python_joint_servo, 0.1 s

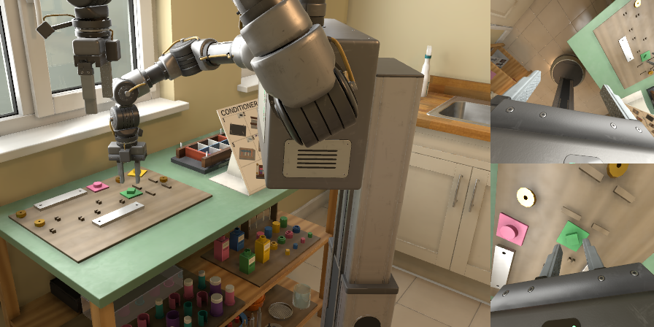R joints 77 50 -102 80 -67 -5 30, 521 -437 62, 0 0 -100, -100 0 0, 38. L joints 150 -3 -135 104 -29 48 -160, 456 35 451, 0 0 -100, 0 -100 0, 110. Torso joints 872. Base. Camera 195 936 693, -3 -92 -38, -100 2 2
right.servo_j([1.342, 0.870, -1.777, 1.402, -1.172, -0.082, 0.532])
right.gripper.move(0.038)
left.servo_j([2.619, -0.052, -2.349, 1.816, -0.508, 0.843, -2.800])
left.gripper.move(0.110)
torso.move(0.872)
base.move(0.000, 0.000, 0.000)

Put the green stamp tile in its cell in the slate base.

right.servo_j([1.333, 0.867, -1.778, 1.392, -1.163, -0.083, 0.526])
left.servo_j([2.618, -0.053, -2.349, 1.815, -0.508, 0.844, -2.800])
